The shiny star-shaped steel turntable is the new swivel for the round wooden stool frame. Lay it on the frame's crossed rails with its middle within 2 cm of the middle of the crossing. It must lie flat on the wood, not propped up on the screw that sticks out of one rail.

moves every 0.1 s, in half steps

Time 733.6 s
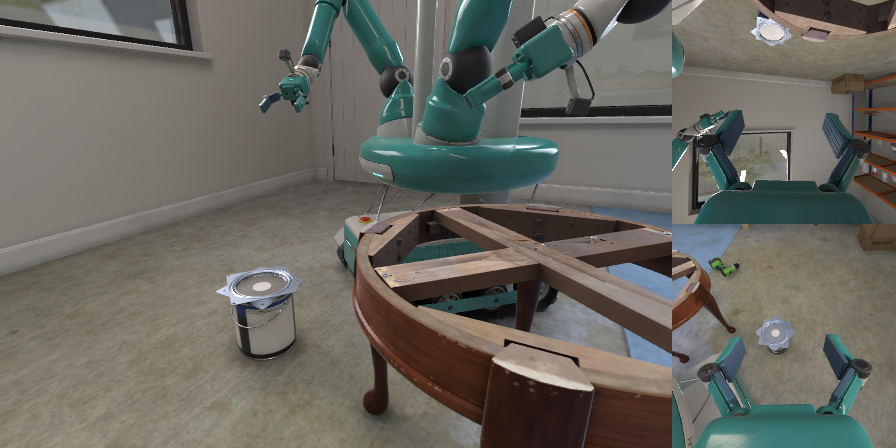C518 R463497494467552421408499538096e511408568 L552497390420554525470499405096e584406413

R500498500 L500498500
L494494507497504497500
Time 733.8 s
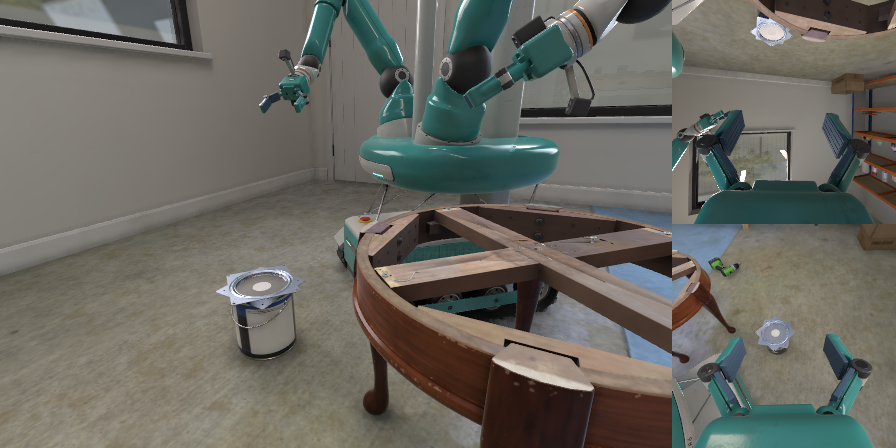C518 R463497494467552421408499538096e511408568 L552497390420554525470498405096e584406413

L481488516490508491500
L463484527484514487500
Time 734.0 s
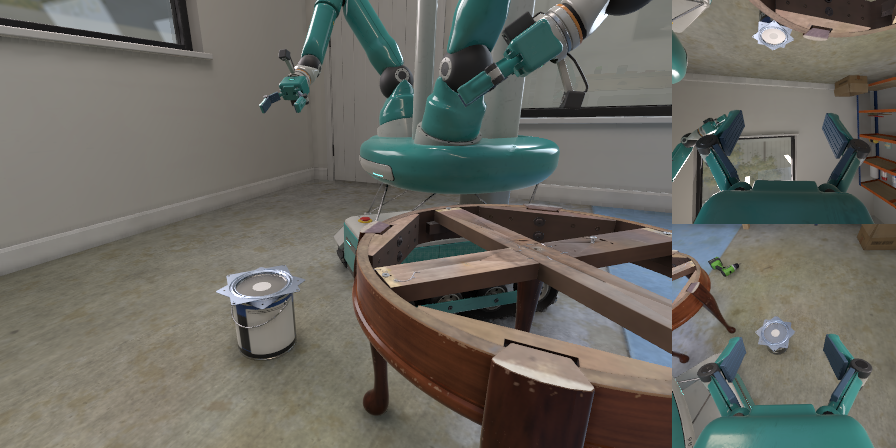C518 R463497494467552421408499538096e511408568 L549496392423559525466495406096e582404417

L452484536482520486500
L441492542480526486500
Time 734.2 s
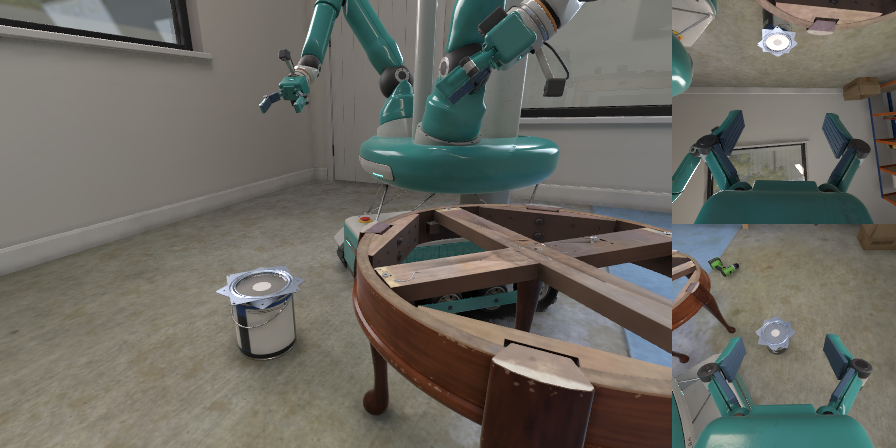C518 R463497494467552421408499538096e511408568 L543495396429565527457491410096e579401423

L437504548482530488500
L436514551486532491500
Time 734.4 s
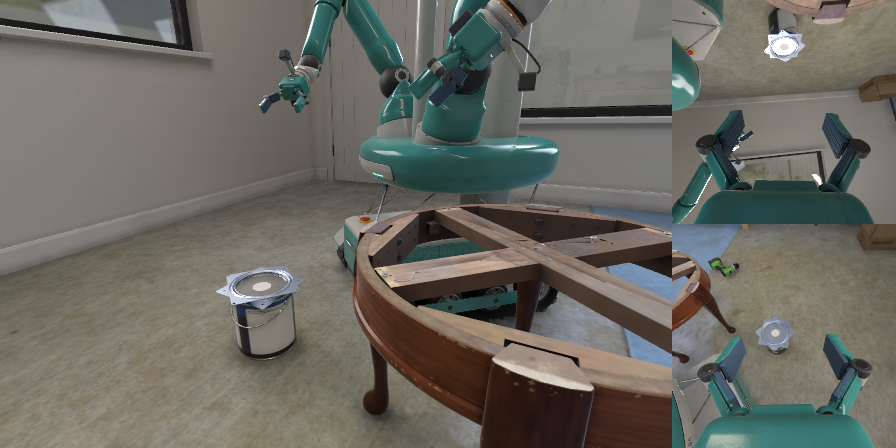C518 R463497494467552421408499538096e511408568 L536496402436570531446488416096e579399428

L434524551488534492500
L431534550488534492500
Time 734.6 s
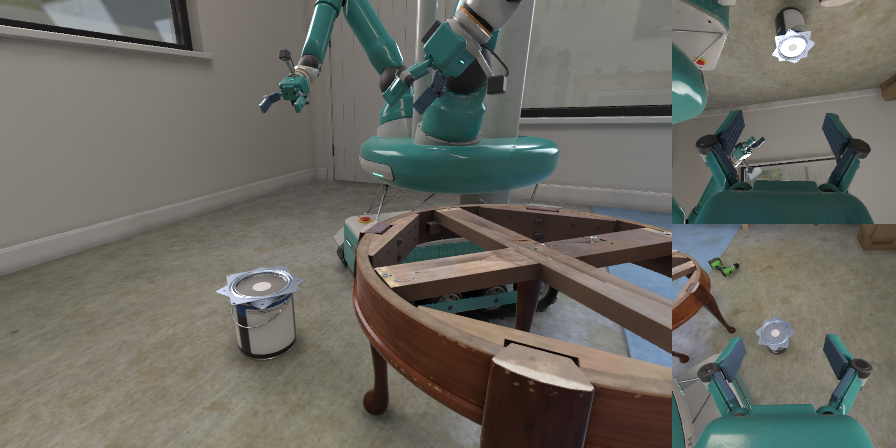C518 R463497494467552421408499538096e511408568 L528499407443574536435486425096e579400428

L431542550490534491495
L433550549490532491500
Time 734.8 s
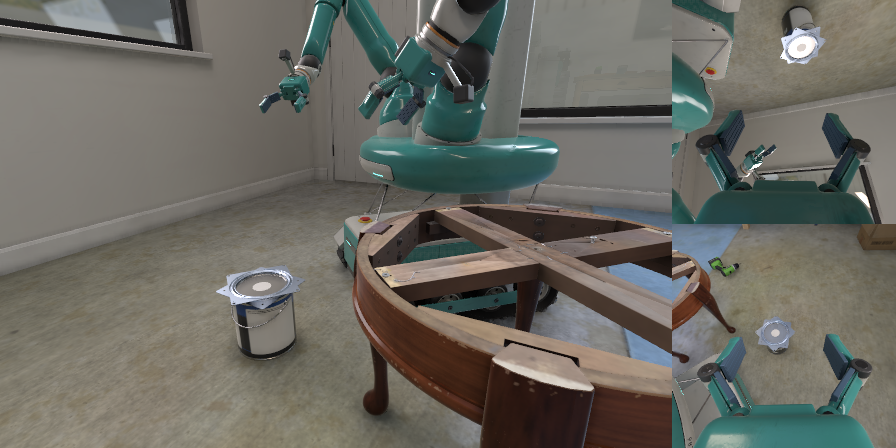C518 R463497494467552421408499538096e511408568 L520505412451577540426486435096e578401423

L433560549488532492489
L435566549487530490500
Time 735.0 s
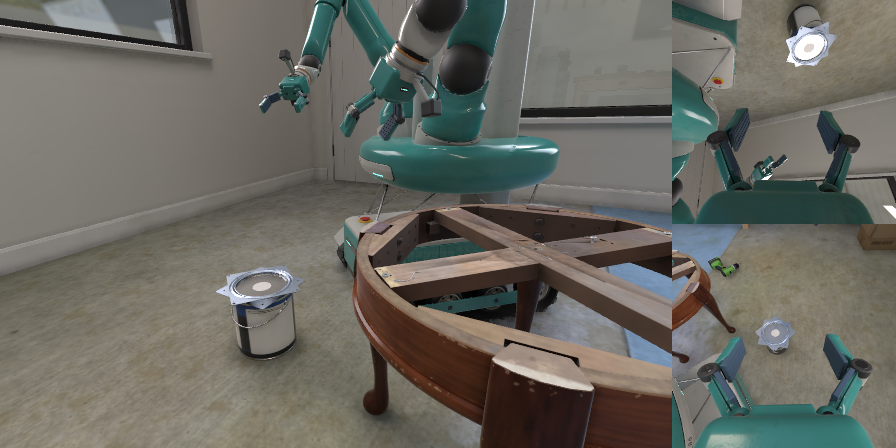C518 R463497494467552421408499538096e511408568 L513512418459581542418486445085e572404417

L436570546486528491494
L439574541484524491500
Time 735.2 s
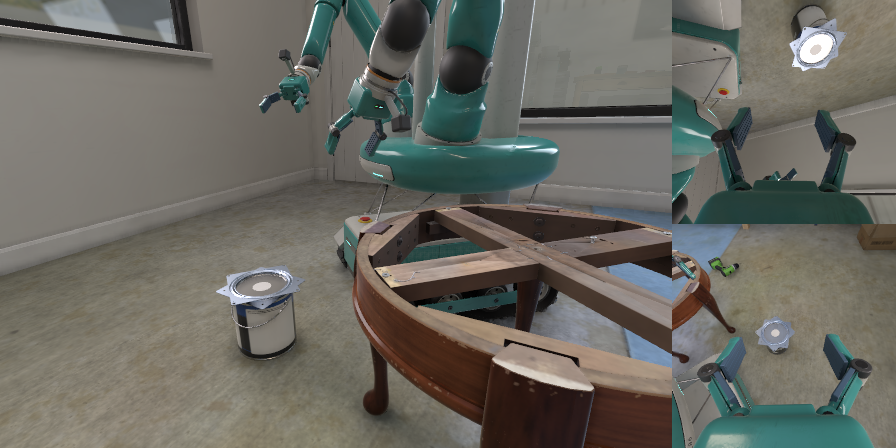C518 R463497494467552421408499538096e511408568 L506520422466585541412487454079e564407411

L442580539482520492493
L444584537481518495500
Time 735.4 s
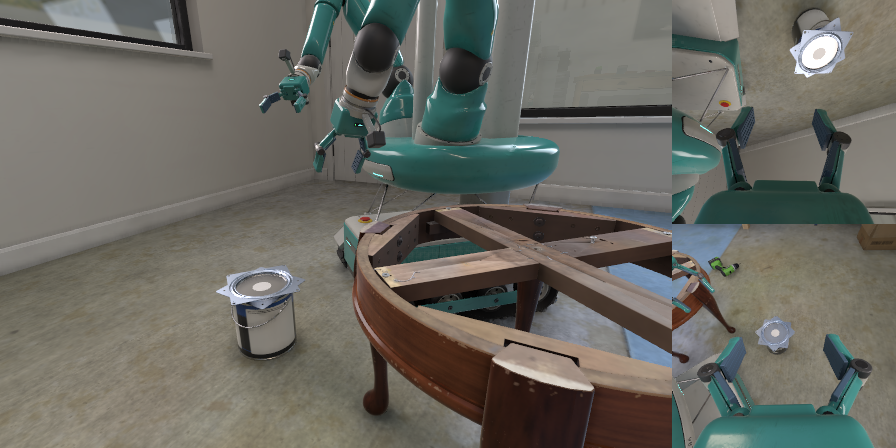C518 R463497494467552421408499538096e511408568 L500529427472588537408487462073e553412407

L447586534481516495493
L450588532480512497500
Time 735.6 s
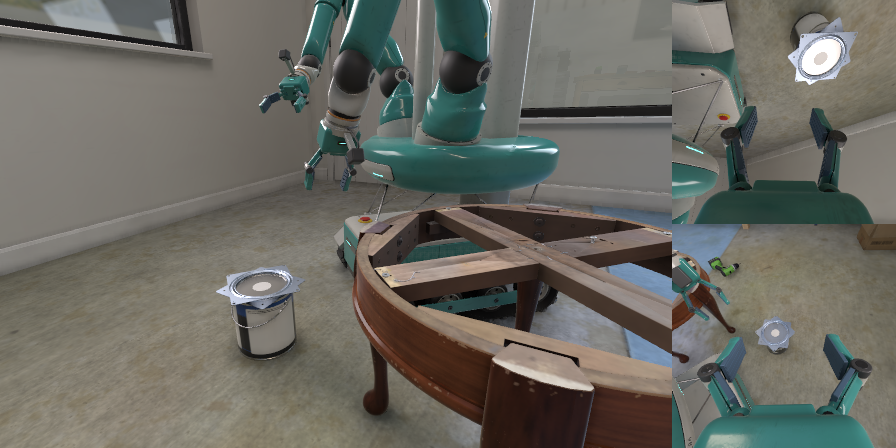C518 R463497494467552421408499538096e511408568 L494539430476592532406486469067e541418406

L453590529478508500500
L458594525478506500500
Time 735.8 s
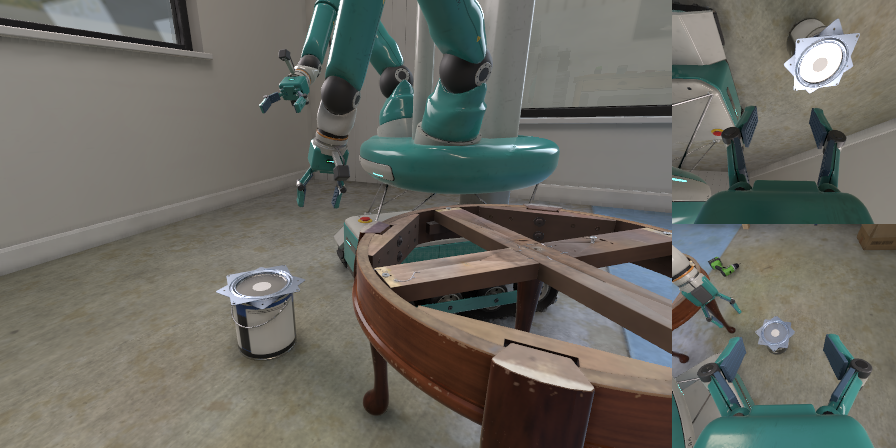C518 R463497494467552421408499538096e511408568 L489549433477594526405484473067e529425406

L459596520481504501500
L463594516482502503500
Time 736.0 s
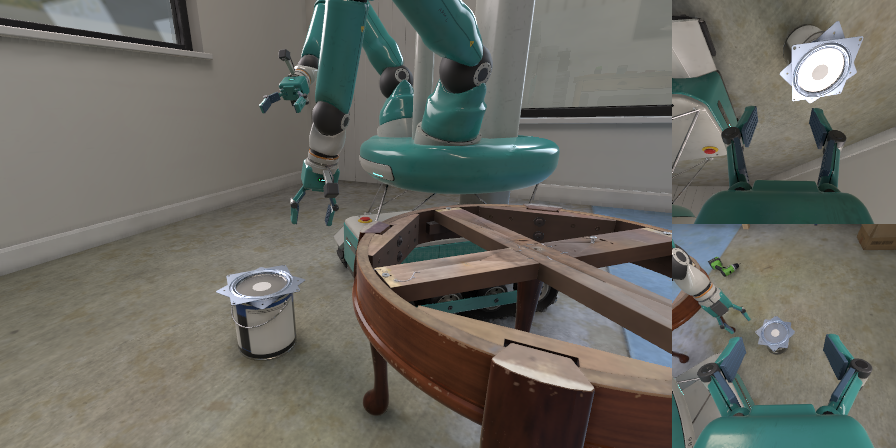C518 R463497494467552421408499538096e511408568 L485560435477595519405482475067e519434407

L468590512483500506500
L478576509485498506500
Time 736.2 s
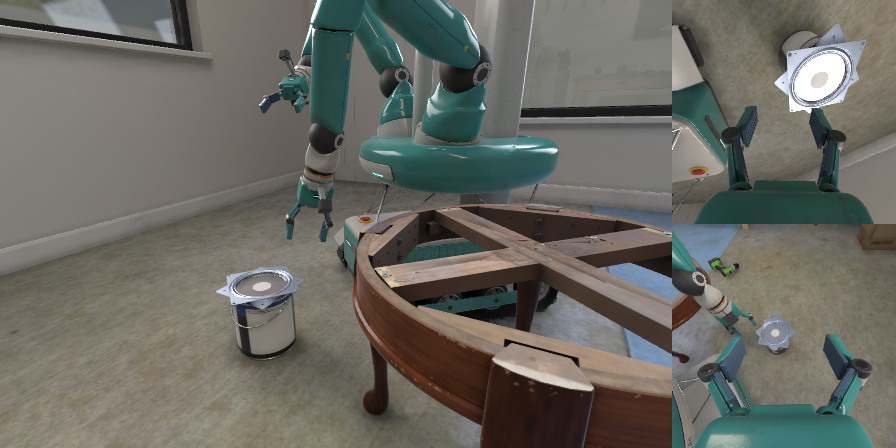C518 R463497494467552421408499538096e511408568 L481569436475596514405479477067e512443409

L488558507489498504500
L495534504
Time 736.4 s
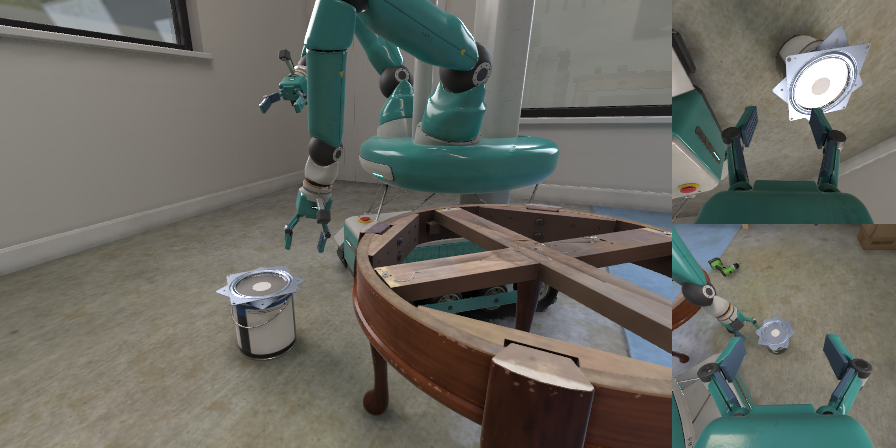C518 R463497494467552421408499538096e511408568 L480575437474596510405477477067e507450410

L498512501
hold
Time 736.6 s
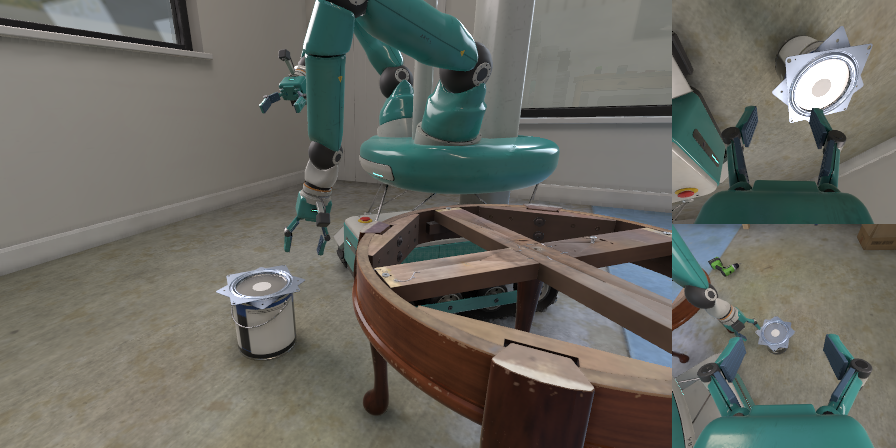C518 R463497494467552421408499538096e511408568 L480576437474596510406477477067e506452410

hold
hold
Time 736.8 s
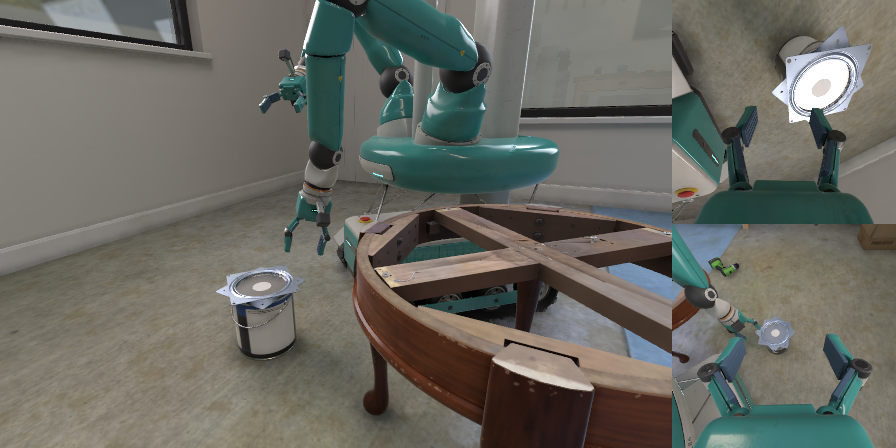C518 R463497494467552421408499538096e511408568 L480576437474596510406477477067e506452410

hold
hold
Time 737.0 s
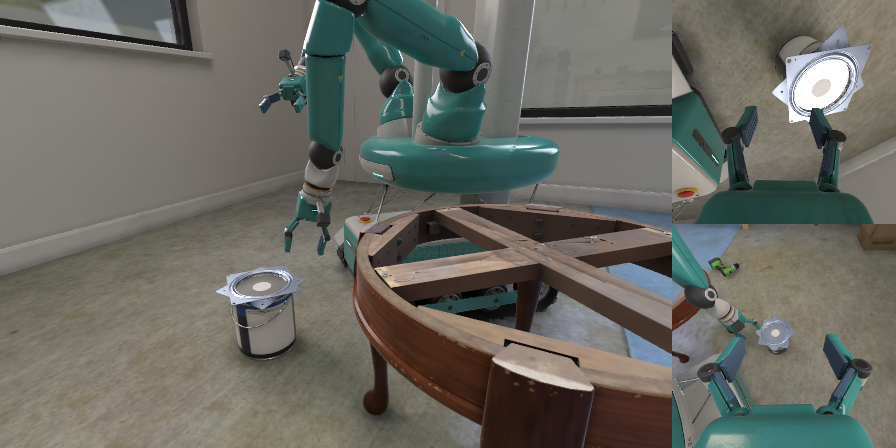C518 R463497494467552421408499538096e511408568 L480576437474596510406477477067e506452410

L500496500
hold
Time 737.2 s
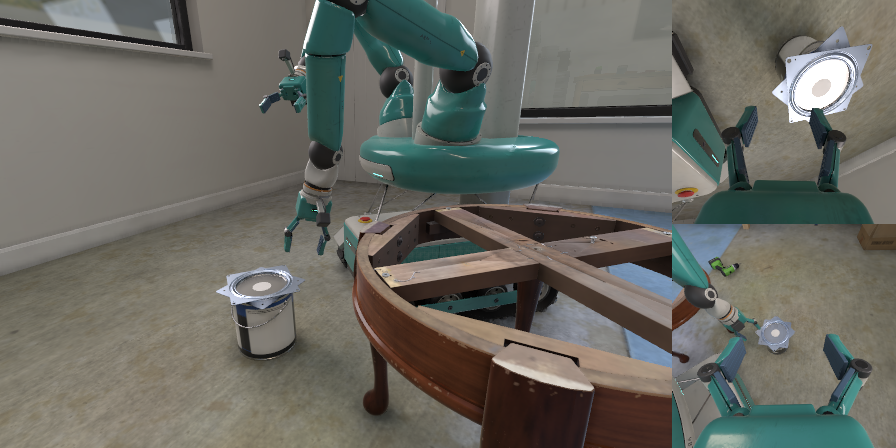C518 R463497494467552421408499538096e511408568 L480575437474596510406477477067e506452410

L500496500498500501500
hold
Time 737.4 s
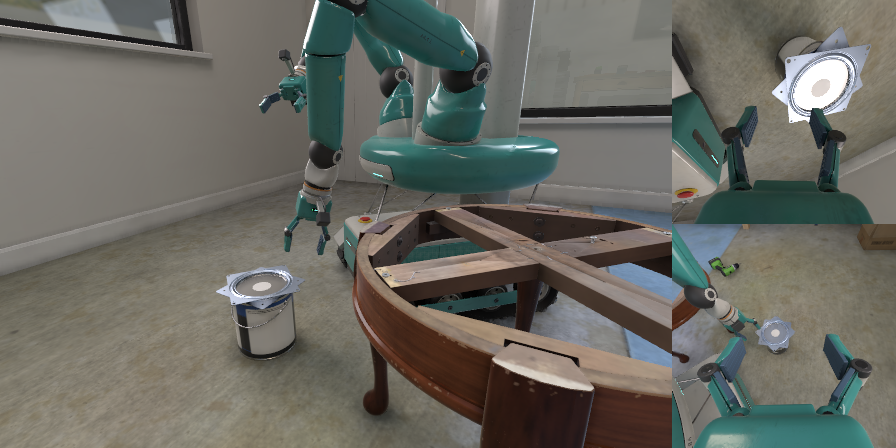C518 R463497494467552421408499538096e511408568 L480575437474596509406476477067e506451410

hold
L498514505
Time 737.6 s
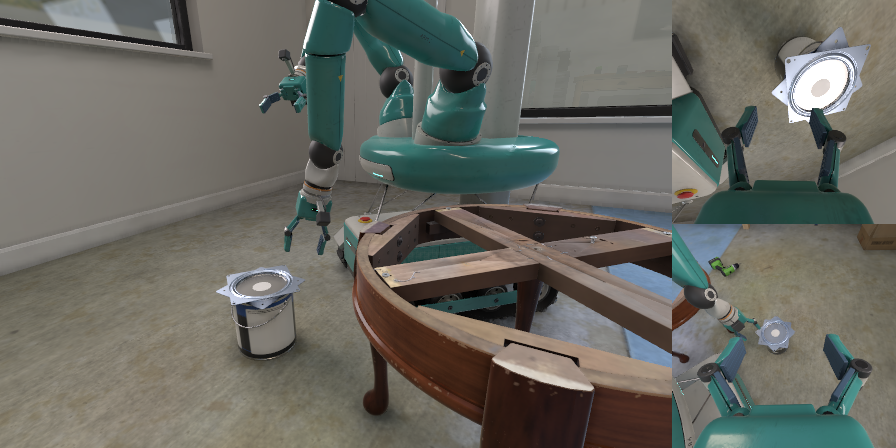C518 R463497494467552421408499538096e511408568 L480576437474596509406476477067e506451410

L489538511
L484556513
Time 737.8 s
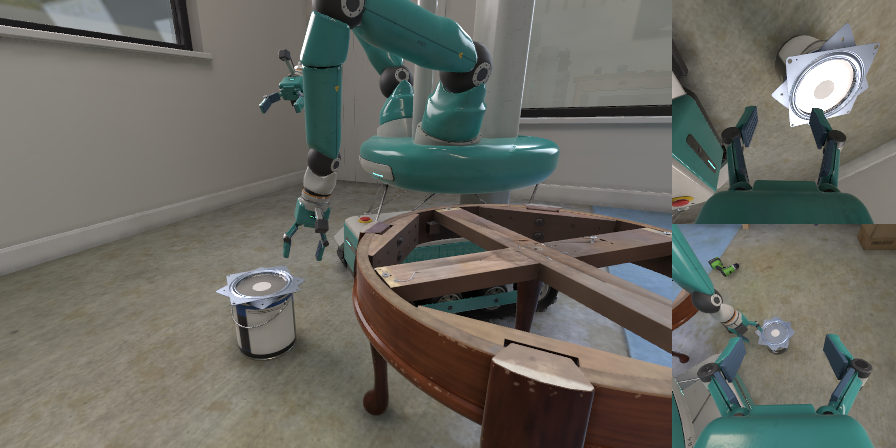C518 R463497494467552421408499538096e511408568 L478581438474596509406477477067e504456411

L479566512501502502500
L480564510
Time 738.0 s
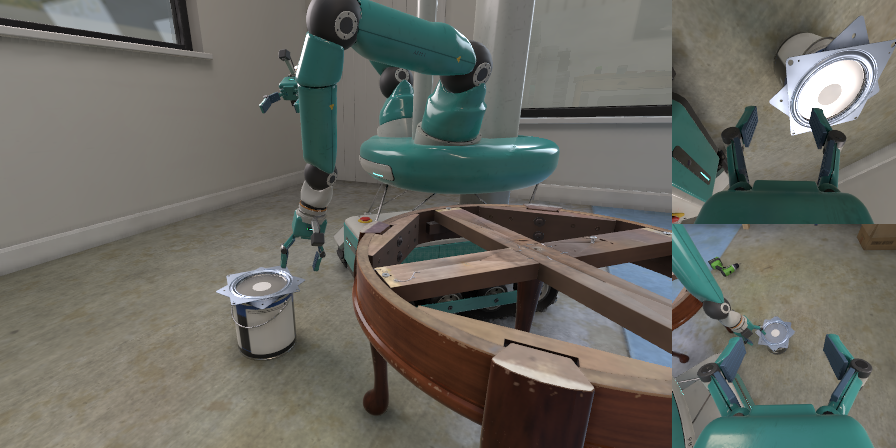C518 R463497494467552421408499538096e511408568 L476589440474596510405476478067e502463412

L485552506
L491536504
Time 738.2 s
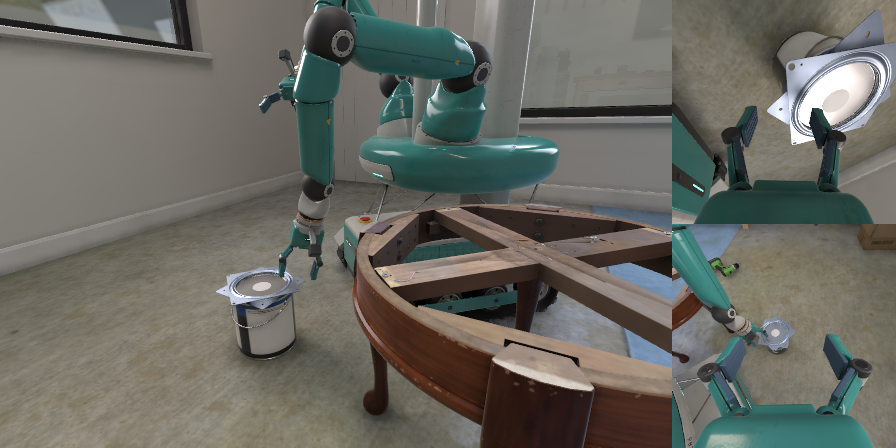C518 R463497494467552421408499538096e511408568 L475595440474596510405476478067e500469413

L493526503
L496514501
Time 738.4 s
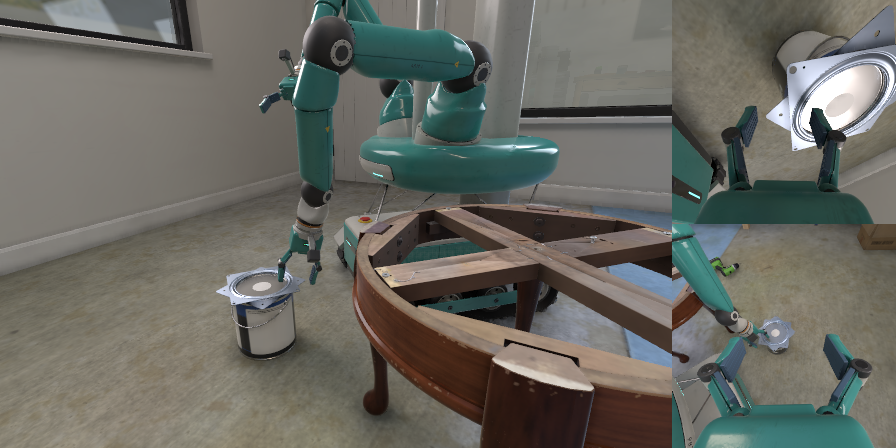C518 R463497494467552421408499538096e511408568 L474597441473596510406476478067e499473413

L498504501
hold
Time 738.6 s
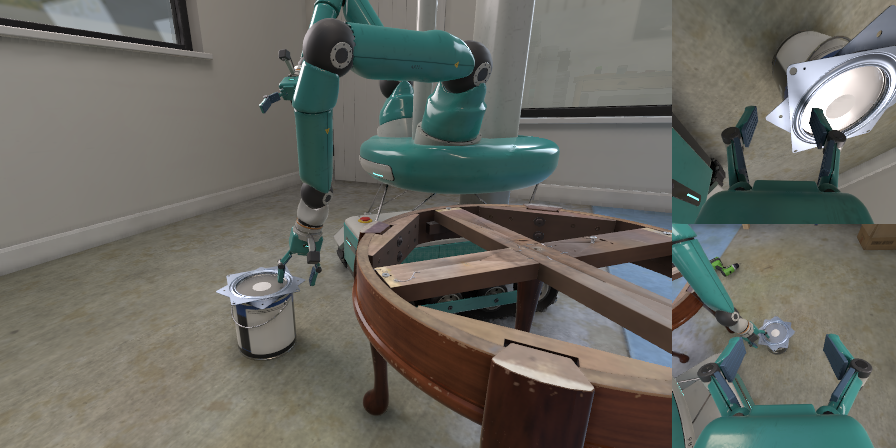C518 R463497494467552421408499538096e511408568 L474598441473596510406476478067e499474413

L500498500500500500468
hold
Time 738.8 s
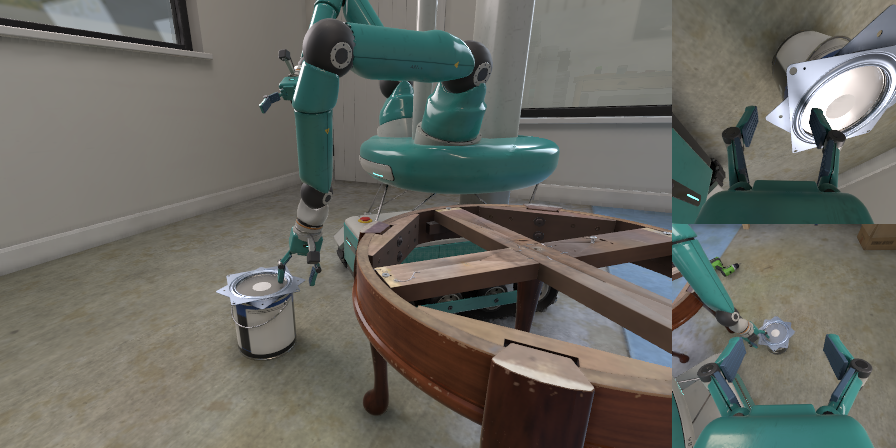C518 R463497494467552421408499538096e511408568 L474598441473596510406476478063e499474413

hold
hold
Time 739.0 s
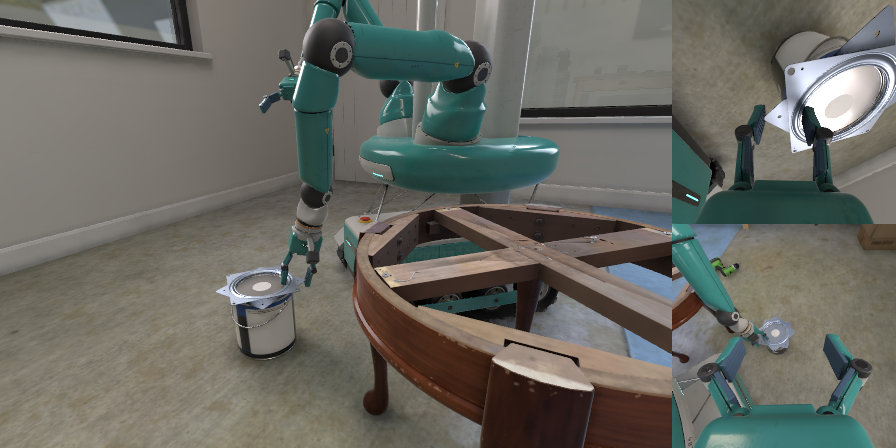C518 R463497494467552421408499538096e511408568 L473597440473596509406476478047e499474413

hold
hold
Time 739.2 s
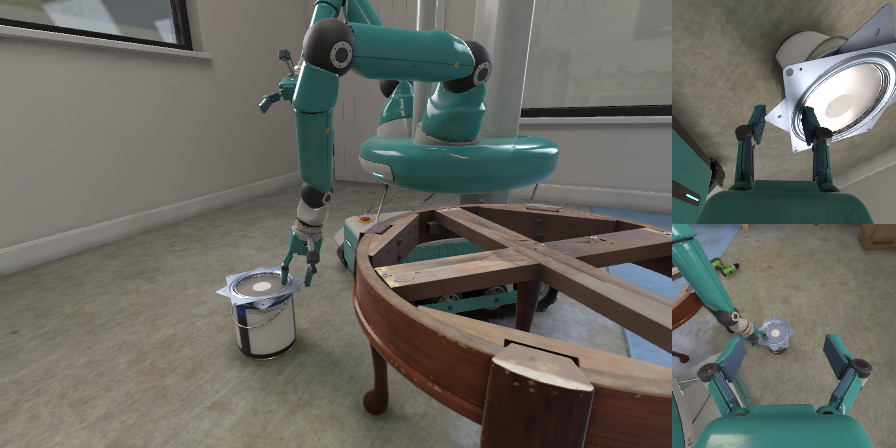C518 R463497494467552421408499538096e511408568 L473597440473596509406476478046e499474413

hold
hold
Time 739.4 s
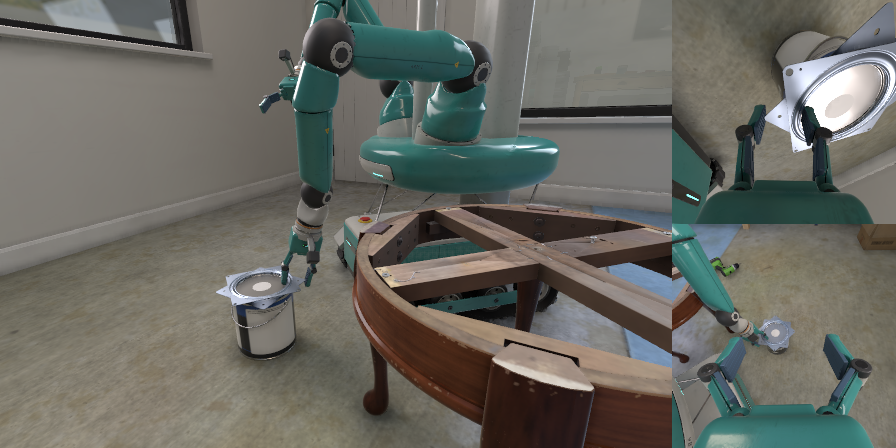C518 R463497494467552421408499538096e511408568 L473597440473596509406476478046e499474413

L502478499500502500500
L503454497
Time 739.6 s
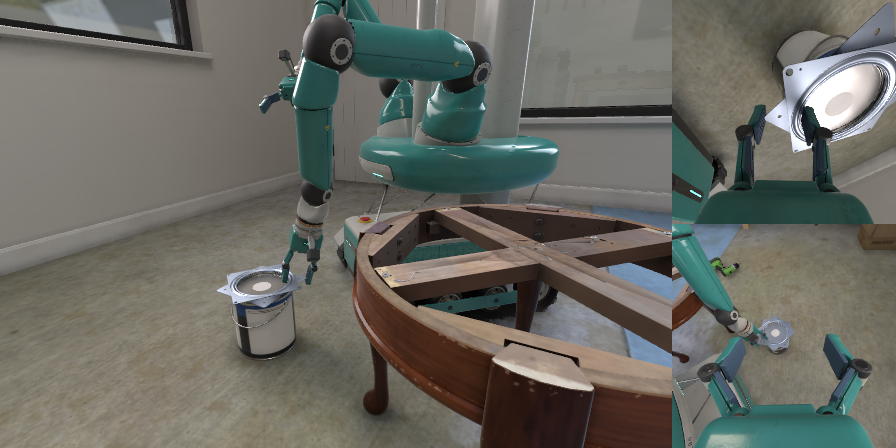C518 R462498494467552421408499538096e511408568 L474595440474596510405476479046e499472413

L502428493499504503500
L505410492499506503500
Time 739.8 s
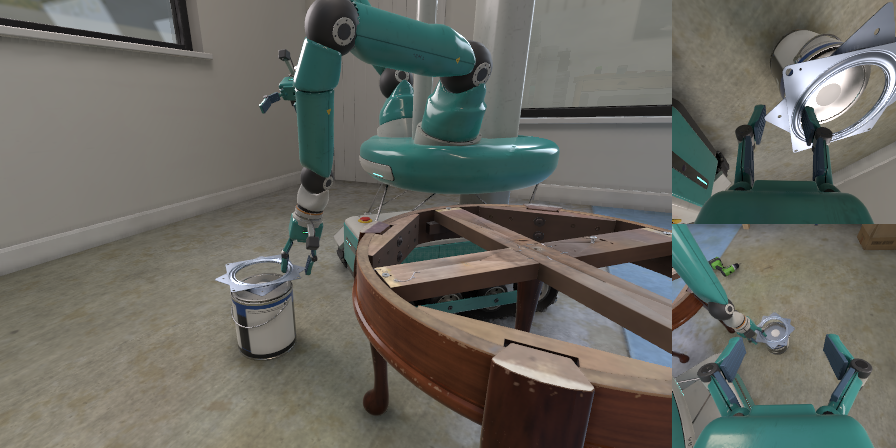C518 R463497494467552421408499538096e511408568 L474587440473596510405476480046e501465413

L507398484497506503500
L508396476
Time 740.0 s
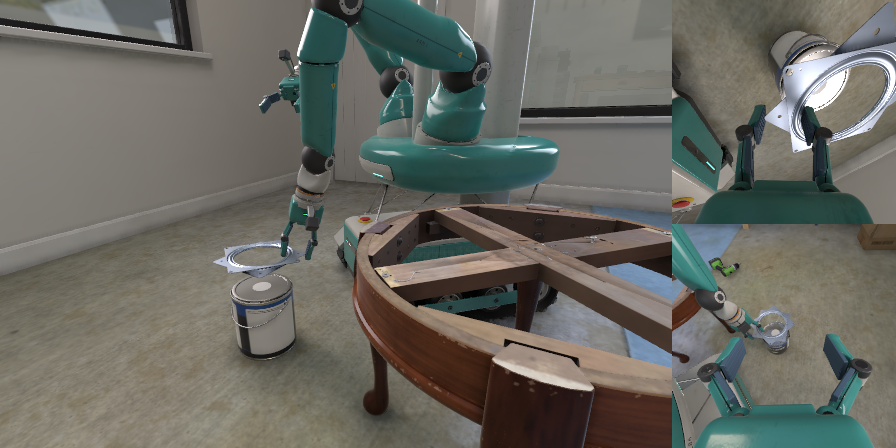C518 R463497494467552421408499538096e511408568 L475575438473596509405474482046e504454412

L512398465499500503500
L518402457500496504500
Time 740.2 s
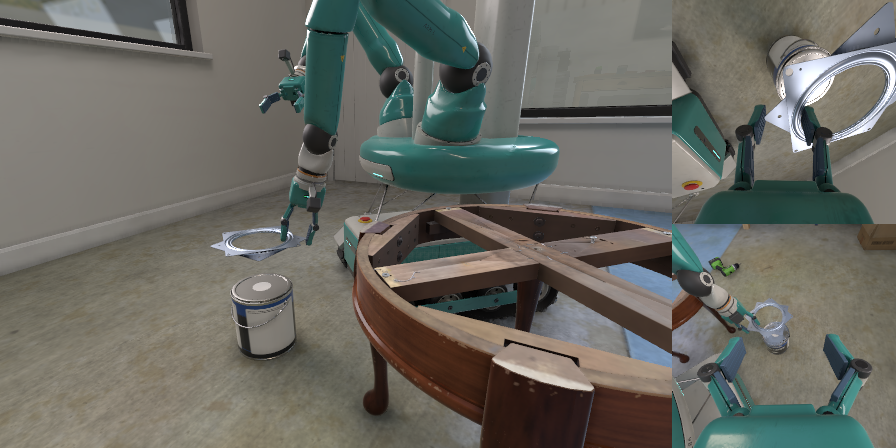C518 R463497494467552421408499538096e511408568 L477565434472595509405474482046e510444411

L524406450498494505500
L525408448498492505500
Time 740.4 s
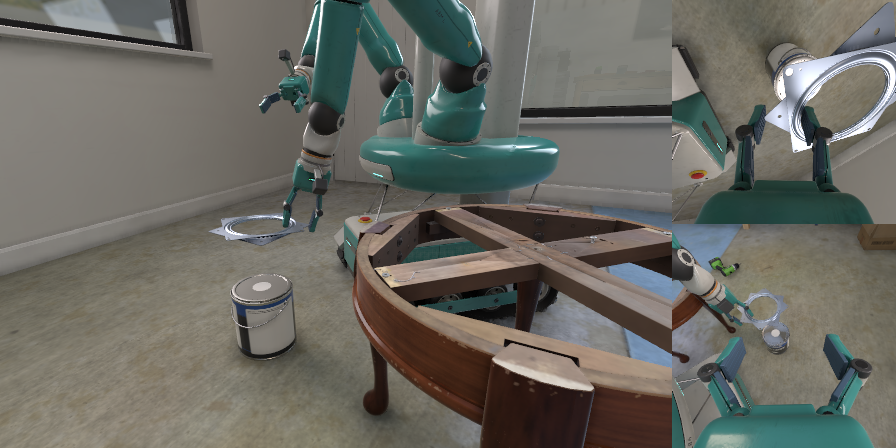C518 R463497494467552421408499538096e511408568 L480555428470595508406472480046e518435409

L527408447497490508500
L530410444497488510500
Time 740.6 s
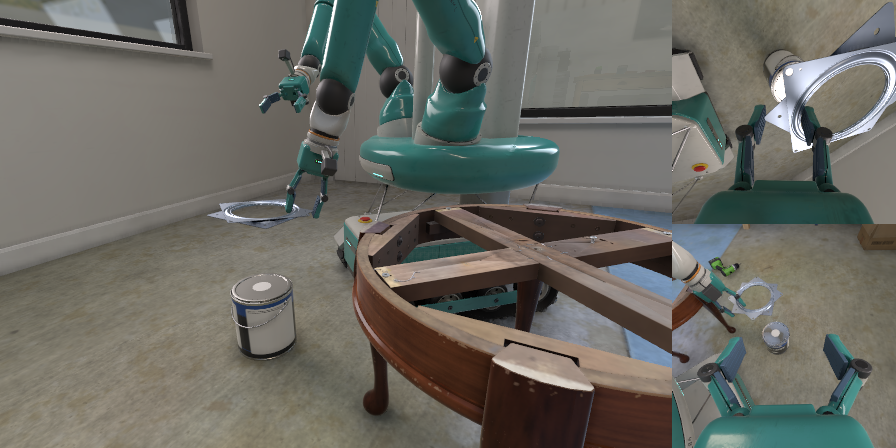C518 R463497494467552421408499538096e511408568 L483545422467594505408469476046e527426408

L533414442497486510500
L538418438497484510500
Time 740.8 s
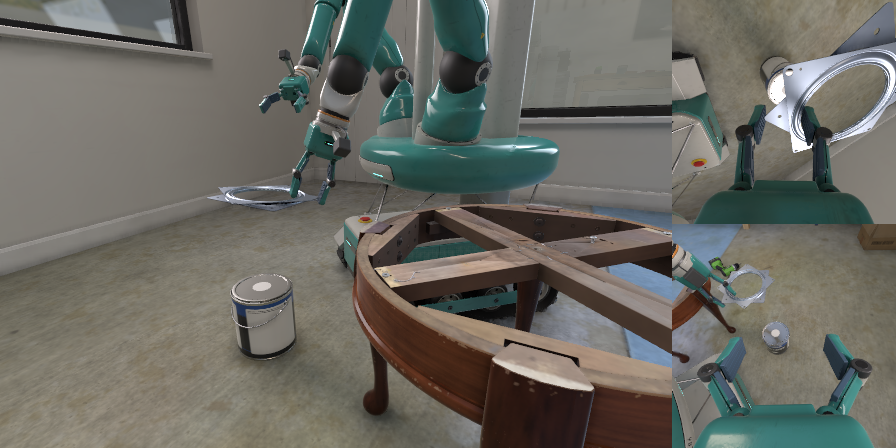C518 R463497494467552421408499538096e511408568 L487536416463593503411466471046e537419408

L545428433497480508500
L554440428498476505500
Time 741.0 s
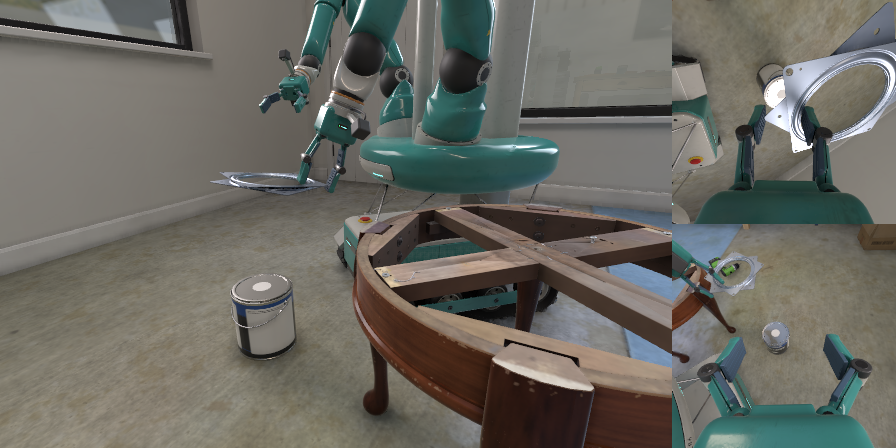C518 R463497494467552421408499538096e511408568 L493529409461592499414463465046e548413409

L563458424499474503500
L570472426501472502500
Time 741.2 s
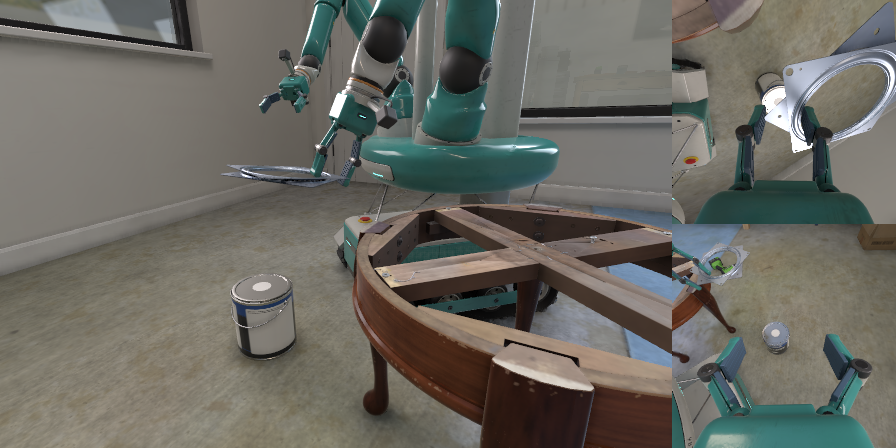C518 R463497494467552421408499538096e511408568 L500525401460591495419462456046e556410410

L569484435502472499500
L568492442501474497500
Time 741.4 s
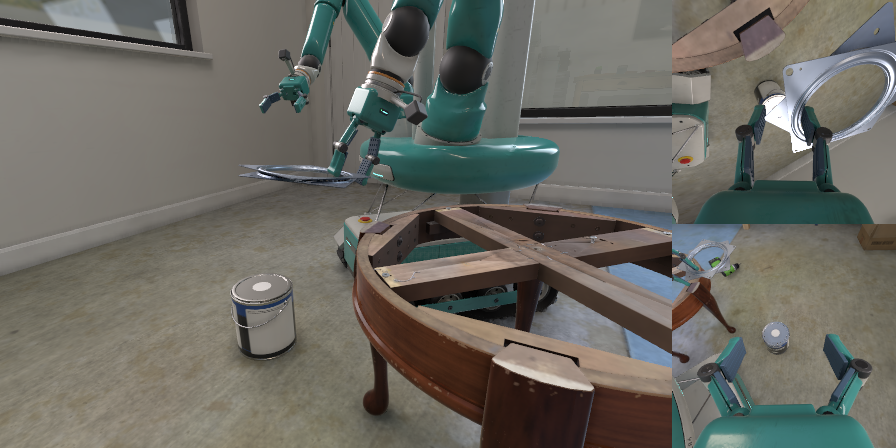C518 R463497494467552421408499538096e511408568 L508524394461592492423463448046e563408410

L571498445502474495500
L582500447502472495500
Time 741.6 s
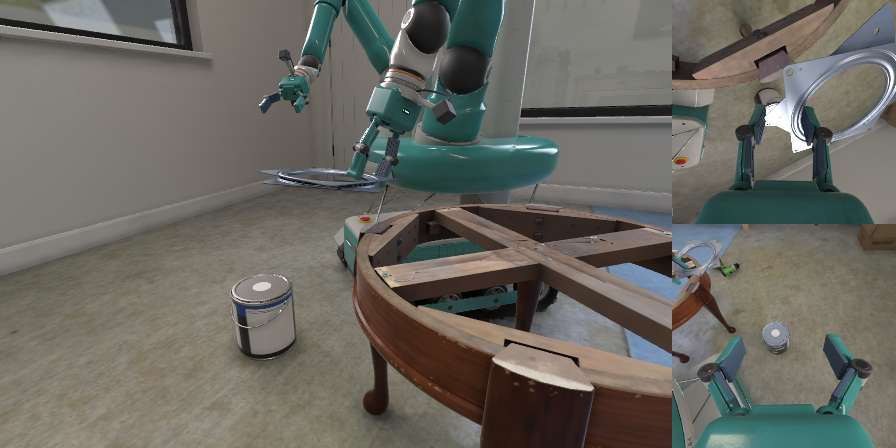C518 R463497494467552421408499538096e511408568 L516524389463592490428465440046e566407411

L593500447504470494500
L597500452505468496500
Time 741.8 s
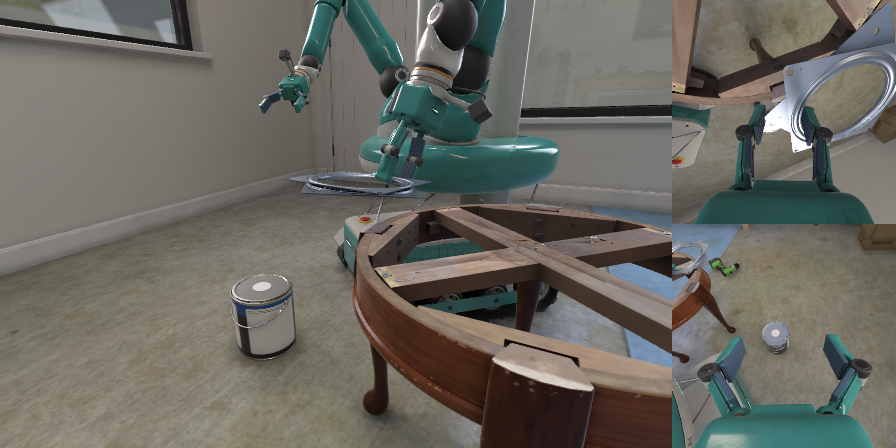C518 R463497494467552421408499538096e511408568 L527525383466593488435467431046e570406412

L599504457503466497500
L602508465503466497500
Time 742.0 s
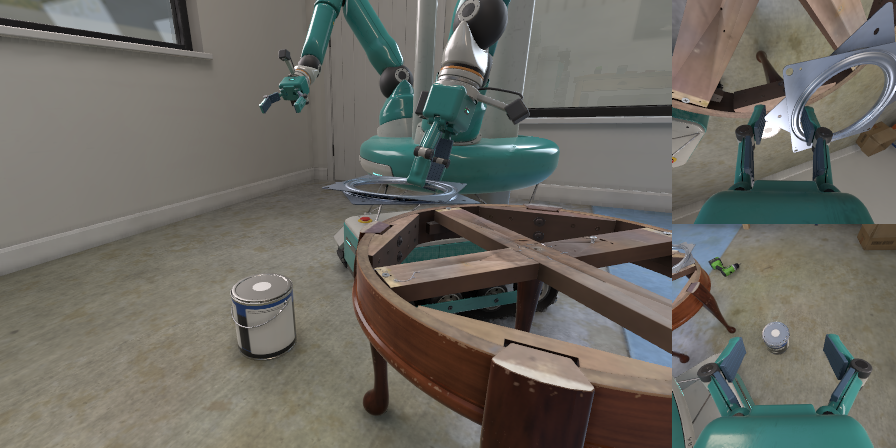C518 R463497494467552421408499538096e511408568 L537526379468594485444469423046e574406413

L604512470505468496500
L606514474505468496500
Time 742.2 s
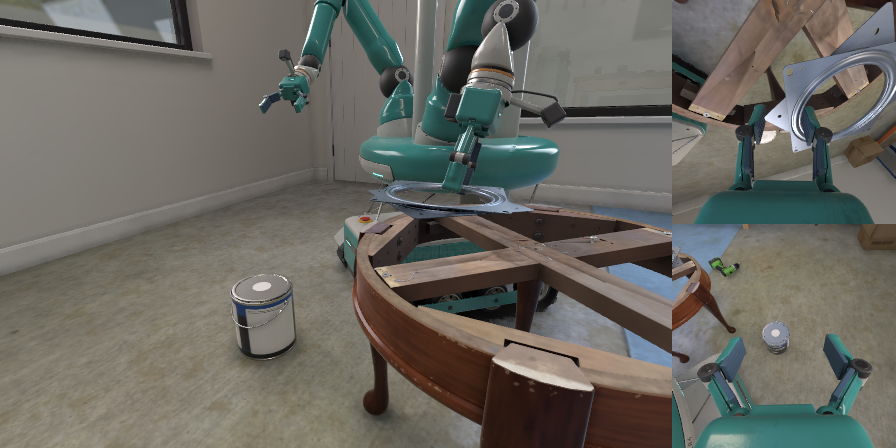C518 R463497494467552421408499538096e511408568 L549527377471594484454472416046e576406413

L603516479504468494500
L595516485505470496500
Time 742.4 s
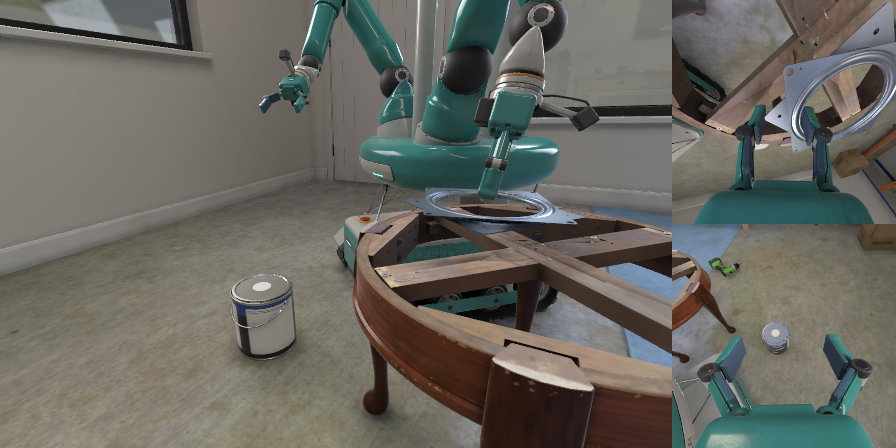C518 R463497494467552421408499538096e511408568 L560529375475595483464474411046e578407412

L579514489503474497500
L559512492501482497500
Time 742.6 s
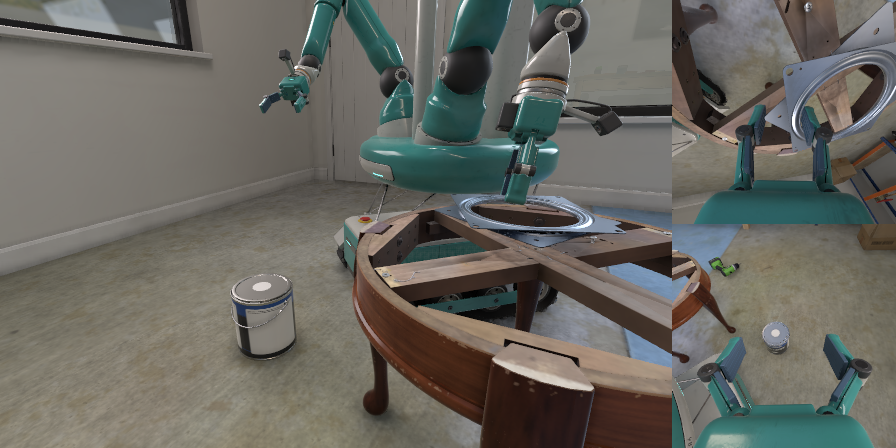C518 R463497494467552421408499538096e511408568 L568531374477596482472476407046e580408410

L537506496501488497500
hold
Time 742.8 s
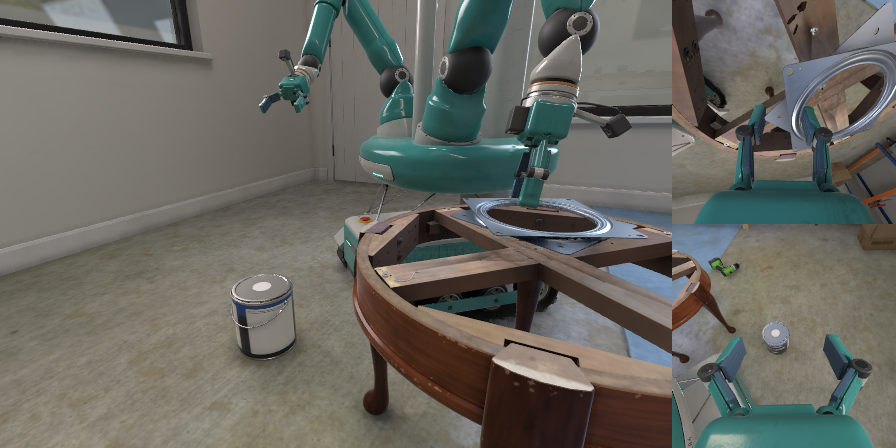C518 R463497494467552421408499538096e511408568 L571532374478596482475477406046e581408409

hold
L501494497497500499500
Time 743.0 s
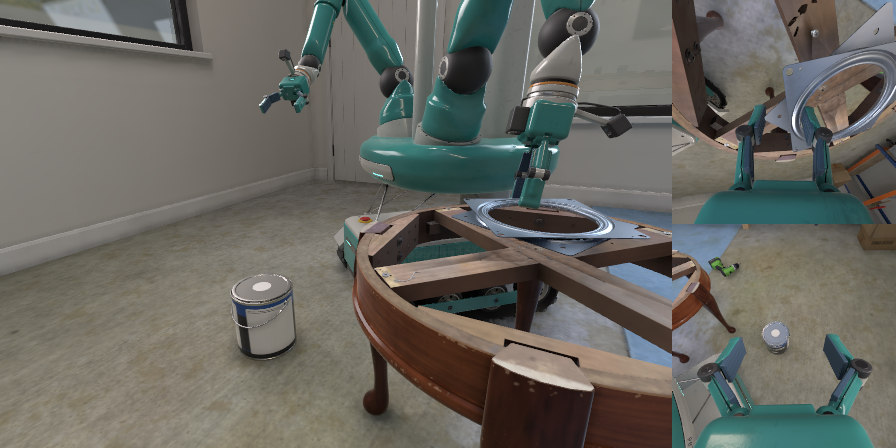C518 R463497494467552421408499538096e511408568 L571532374479596482475477406046e581408409

hold
hold
